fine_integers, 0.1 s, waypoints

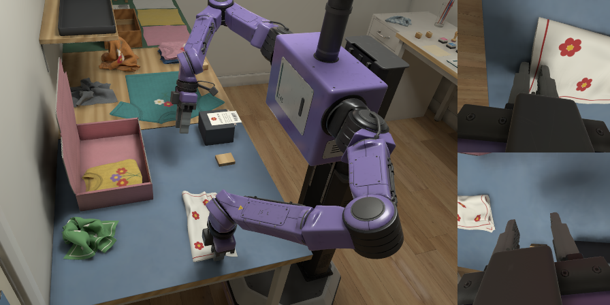R 412 -171 139, 19 29 -94, 4 -96 -29, 46. L 407 245 14, 0 -13 -99, -2 -99 13, 15. Base. Camera 632 825 896, -28 -71 -64, -95 31 7
41178,-17107,13868,-28311,-135,-2863,4618,40718,24467,1423,30112,-304,-41,1525,0,0,0

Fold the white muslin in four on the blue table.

41306,-17079,13831,-28308,-133,-2848,4618,40753,23919,1203,29509,-285,-27,798,48,0,-12
